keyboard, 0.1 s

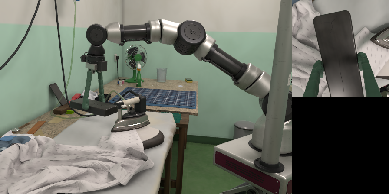R -195 269 955, -8 100 5, 54 0 84, 74. Camera 474, 1 24 97, 100 -2 0

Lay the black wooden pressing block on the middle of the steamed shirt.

> a7 f9 s21 q1 x10
